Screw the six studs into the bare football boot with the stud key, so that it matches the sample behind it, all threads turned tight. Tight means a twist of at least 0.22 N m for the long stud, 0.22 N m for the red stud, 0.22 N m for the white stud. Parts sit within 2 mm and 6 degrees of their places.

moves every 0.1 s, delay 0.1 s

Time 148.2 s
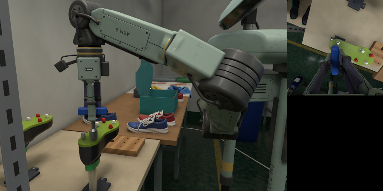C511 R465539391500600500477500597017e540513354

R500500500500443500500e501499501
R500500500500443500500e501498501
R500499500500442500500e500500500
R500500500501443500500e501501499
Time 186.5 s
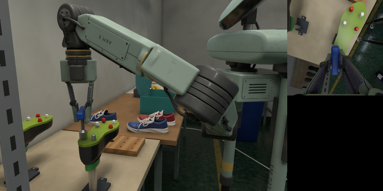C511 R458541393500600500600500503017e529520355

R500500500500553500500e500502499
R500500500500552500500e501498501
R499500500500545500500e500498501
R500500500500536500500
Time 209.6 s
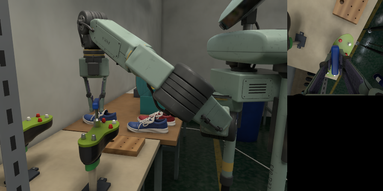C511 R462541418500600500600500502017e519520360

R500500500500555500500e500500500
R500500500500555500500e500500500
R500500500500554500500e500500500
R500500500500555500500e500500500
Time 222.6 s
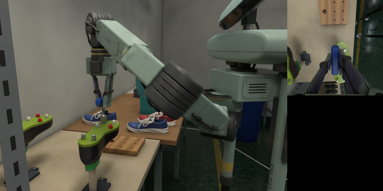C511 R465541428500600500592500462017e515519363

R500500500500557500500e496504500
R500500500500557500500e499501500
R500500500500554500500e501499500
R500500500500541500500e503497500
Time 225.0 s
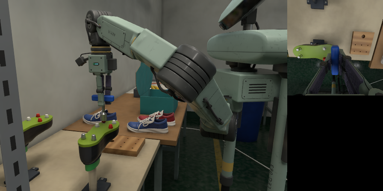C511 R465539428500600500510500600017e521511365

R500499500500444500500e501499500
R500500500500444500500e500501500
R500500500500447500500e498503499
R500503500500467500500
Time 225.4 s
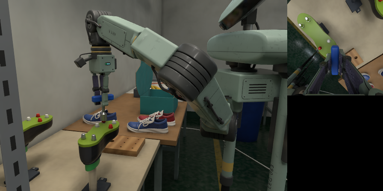C511 R465539428500600500432500573017e522510365

R500505500500487500500
R500504500
hold
hold
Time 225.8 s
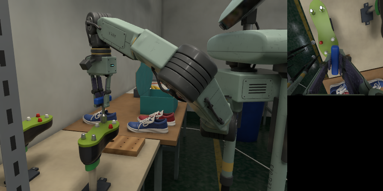C511 R465540428500600500413500549017e522511365

hold
R500500500500523500500e489514497
R500500500500546500500
R500501500500555500500
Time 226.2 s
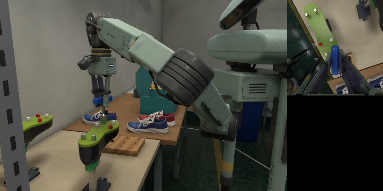C511 R465540428500600500426500567017e520513364

R500501500500557500500e489515499
R500501500500557500500e499502500
R500500500500557500500e502498500
R500500500500556500500e500500499
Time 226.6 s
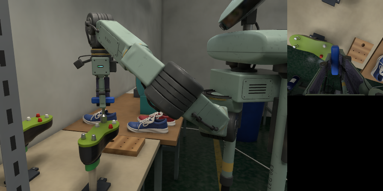C511 R465541428500600500500500600017e515519363

R500500500500556500500e499501500
R500500500500557500500e501499500
R500500500500557500500e502498500
R500500500500557500500e498502500
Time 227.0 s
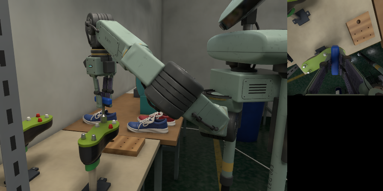C511 R465541428500600500573500568017e515519363

R500500500500556501500e497503500
R500500500500556500500e499501500
R500500500500557500500e499501500
R500500500500558500500e499501500
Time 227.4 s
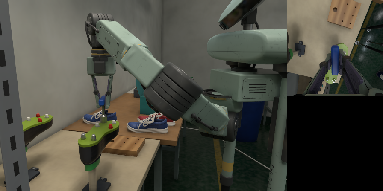C511 R465541428500600500600500492017e514520363

R500500500500557500500e501499500
R500500500500556500500e502498500
R500500500500557500500e500500500
R500500500500557500500e499501500
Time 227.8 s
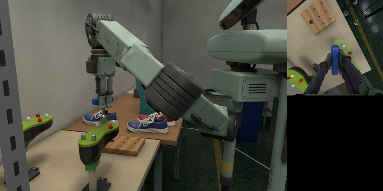C511 R465541428500600500561500421017e515520363

R500500500500554500500e502497500
R500500500500541500500e501499500
R500499500500523500500
R500497500500507500500
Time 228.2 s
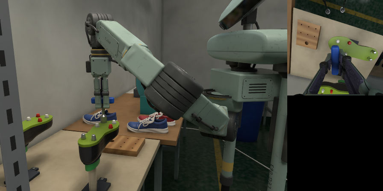C511 R465541428500600500498500400017e515519363

R500495500500491500500
R500495500500470501500
R500498500500453500500
R500499500500445500500
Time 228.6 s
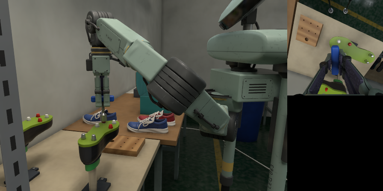C511 R465539428500600500524500403017e516517364

R500499500500444500500e513485502
R500499500500443500500e507493501
R500500500501444500500e501500499
R500500500500443500500e499502499
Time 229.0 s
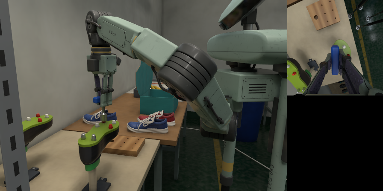C511 R465539428500600500588500452017e522510365

R500500500500443500500e498503499
R500500500500443500500e500501500
R500499500500444500500e502498500
R500499500500443500500e500500500
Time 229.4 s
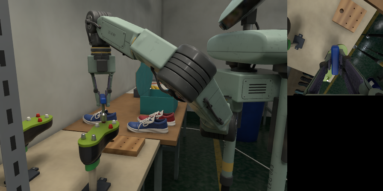C511 R465539428500600500595500532017e521511365

R500500500500442500500e499501499
R500500500500442500500e499502499
R500500500500442500500e500501500
R500499500500442500500e502499500
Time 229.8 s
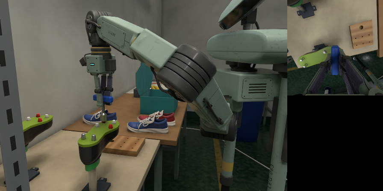C511 R465539428500600500539500592017e521511365

R500499500500444500500e503497500
R500499500500443500500e501499500
R500500500500443500500e500500500
R500500500500443500500e500500500
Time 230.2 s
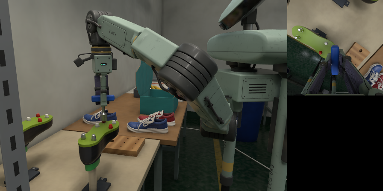C511 R465539428500600500458500591017e522510365

R500500500500446500500e497504499
R500503500500466500500e496507498
R500506500
hold
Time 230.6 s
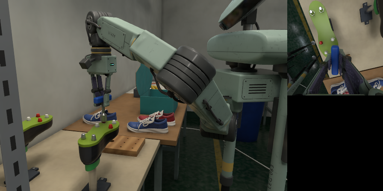C511 R465540428500600500413500550017e521511365

R500501500500500500500
hold
hold
R500500500500522500500
R500500500500544500500
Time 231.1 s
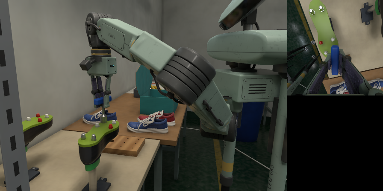C511 R465541428500600500415500552017e521512364

R500501500500553500500
R500501500500553500500e489514499
R500501500500554500500e499502499
R500500500500555500500e503497499
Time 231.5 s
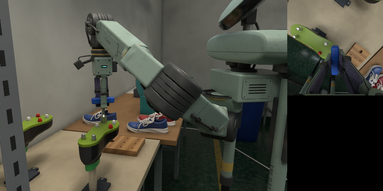C511 R465541428500600500475500597017e515520363

R500500500500554500500e498502500
R500500500500553500500e498502500
R500500500500554500500e501499500
R500500500500554500500e501499500
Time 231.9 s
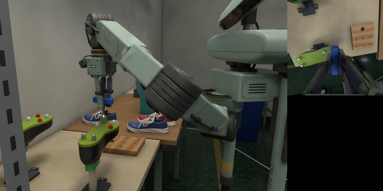C511 R465541428500600500553500585017e514520363

R500500500500553500500e500500500
R500500500500555500500e502498500
R500500500500555500500e499502500
R500500500500555500500e498503500
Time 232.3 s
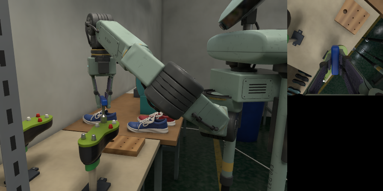C511 R465541428500600500597500523017e515519363

R500500500500554500500e500499500
R500500500500553500500e502497500
R500500500500554501500e501499500
R500500500500555500500e500501500
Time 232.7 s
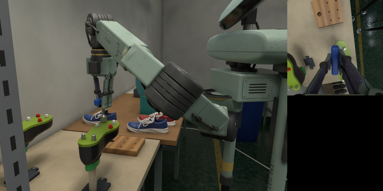C511 R466541428500600500584500446017e515519363

R500500500500555500500e499501500
R500500500500554500500e499501500
R500500500500554500500e499501500
R500500500500552500500e502497500
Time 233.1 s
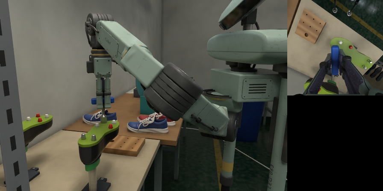C511 R465541428500600500520500402017e515520363

R500500500500538500500e502497500
R500500500500524501500
R500500500500512500500
hold
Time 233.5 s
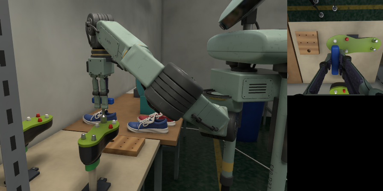C511 R466541428500600500472500404017e515520363

hold
hold
R500497500500495500500
R500495500500487500500
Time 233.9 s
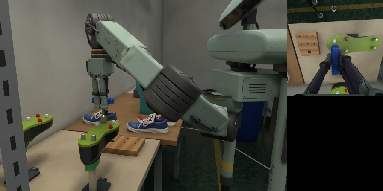C511 R465541428500600500471500404017e514520363

R500495500500470500500
R500498500500455500500e519476503
R500499500500447500500
R500499500500446501500e512486502
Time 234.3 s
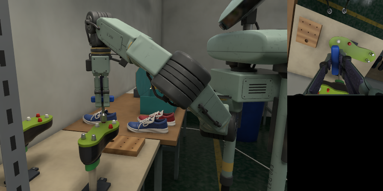C511 R465540428500600500520500402017e519514364

R500499500501445501500e502499499
R500500500501446500500e499502499
R500500500500445499500e501499500
R500500500500445500500e501498501
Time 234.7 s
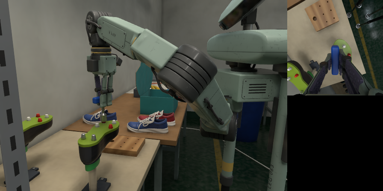C511 R465540428500600500584500446017e522511365

R500500500500445500500e500501500
R500500500500444500500e499502499
R500499500500445500500e500499500
R500499500500445500500e502498500
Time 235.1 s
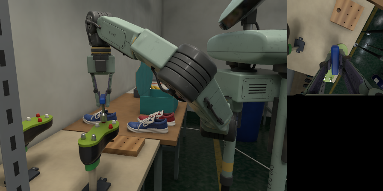C511 R465540428500600500597500524017e522510365

R500500500500445500500e500501500
R500500500500446500500e497505499
R500500500500445500500e497504499
R500499500500445500500e500500499
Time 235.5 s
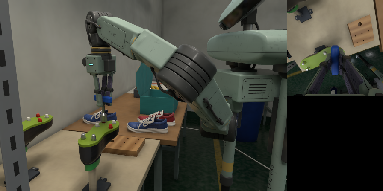C511 R465540428500600500551500586017e521511365

R500499500500444500500e501498500
R500500500500445500500e500500500
R500500500500445500500e500502499
R500499500500446500500e501499500
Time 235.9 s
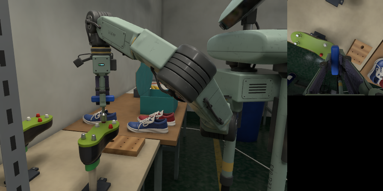C511 R465540428500600500473500596017e521511365

R500499500500445500500e502498500
R500500500500445500500e500500500
R500500500500445500500e499502499
R500500500500446500500e504496501
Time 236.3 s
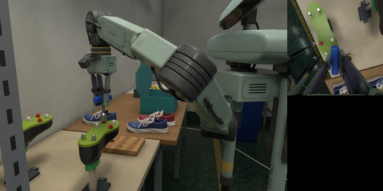C511 R465539428500600500412500547017e521510365

R501499500500445500500e506493502
R500500500500449500500e507492502
R499503500500467500500
R500505500
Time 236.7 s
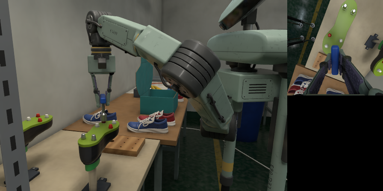C511 R465540428500600500404500473017e523508365

R501504500
R500502500
hold
R500499500500500500500
R500500500500503500500
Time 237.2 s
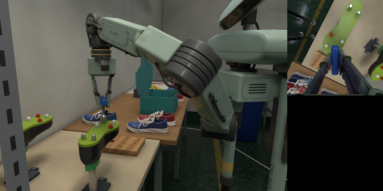C511 R465541428500600500405500470017e524508365

R500500500500522500500
R500500500500542500500e481524494
R500500500500552500500
R500500500500554500500
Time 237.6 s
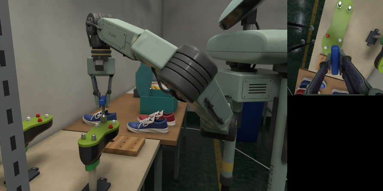C511 R465541428500600500400500501017e520512364

R500500500500555500500e488515499
R500501500500555500500e498504499
R500501500500555500500e500501499
R500500500500554500500e499501500
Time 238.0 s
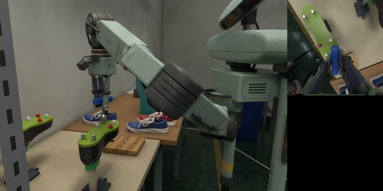C511 R465541428500600500431500572017e515519363

R500500500500553500500e499501500
R500500500500554500500e499502500
R500500500500554500500e499501500
R500500500500555500500e502498500
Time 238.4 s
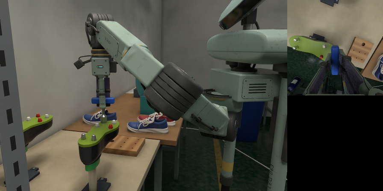C511 R465541428500600500503500600017e515520363

R500500500500553500500e503497500
R500500500500555500500e498502500
R500500500500554500500e498502500
R500500500500553500500e501499500
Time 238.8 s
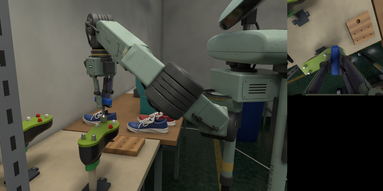C511 R465541428500600500574500567017e515520363

R500500500500554501500e501500500
R500500500500555500500e500500500
R500500500500555500500e501498500
R500500500500554500500e502497500
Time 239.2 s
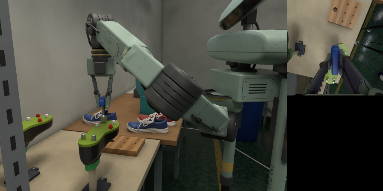C511 R466541428500600500600500493017e515520363

R500500500500555501500e498502500
R500500500500553500500e498502500
R499500500500554500500e500499501
R500500500500554500500e501499500
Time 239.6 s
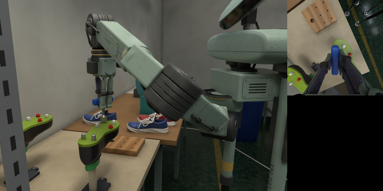C511 R466541428500600500565500424017e514520363

R500500500500555501500e500500500
R500500500500552501500e503497500
R500500500500538500500e502498500
R500500500500524500500
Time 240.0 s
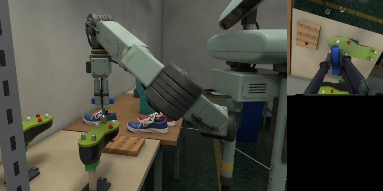C511 R466541428500600500492500400017e515519363

R500500500500512500500
hold
hold
R500497500500495500500
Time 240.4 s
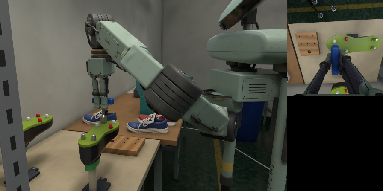C511 R465541428500600500470500405017e514520363

R500495500500487500500
R500495500500470500500
R500498500500455500500e519475503
R500499500500448500500
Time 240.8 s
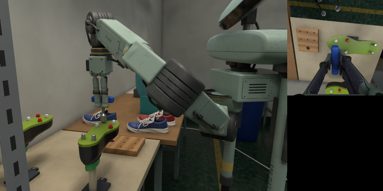C511 R465540428500600500492500400017e516517364

R500500500500445500500e512486502
R500500500501445500500e502499500
R500500500501446500500e499503499
R500499500500445500500e497504499
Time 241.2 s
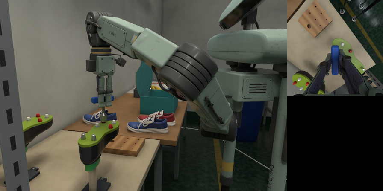C511 R465540428500600500565500424017e522510365

R500499500500445500500e498502500
R500500500500445500500e500500500
R500500500500445500500e499501500
R500499500500445500500e498501500
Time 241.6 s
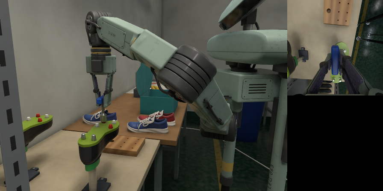C511 R465540428500600500600500493017e521511365

R500500500500445500500e500499500
R500500500500445500500e502498500
R500500500500445500500e500500500
R500499500500445500500e499502500
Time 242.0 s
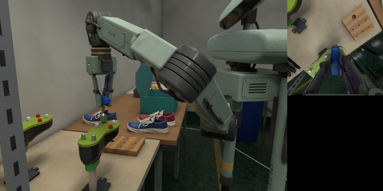C511 R465540428500600500574500568017e521511365

R500499500500445500500e501500500
R500499500500446500500e502498500
R500500500500446500500e500500500
R500500500500445500500e499502499
